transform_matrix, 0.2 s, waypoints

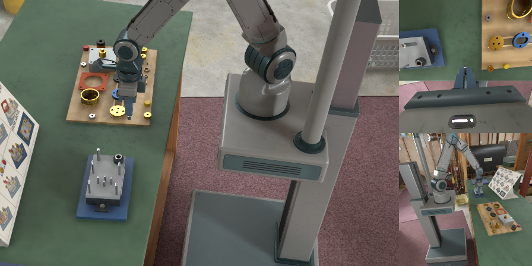R 437 103 120, 0 0 -100, 9 -100 0, 4. Base. Camera 194 1416 1286, 2 -73 -68, -99 -10 8
matrix: 0.996 0.086 -0.001 0.437 0.086 -0.996 0.003 0.103 -0.001 -0.003 -1.000 0.120; gripper: 0.004
base: 0.000 0.000 0.000

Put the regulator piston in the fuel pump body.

matrix: 0.996 0.086 -0.008 0.439 0.086 -0.996 0.005 0.160 -0.008 -0.006 -1.000 0.124; gripper: 0.005
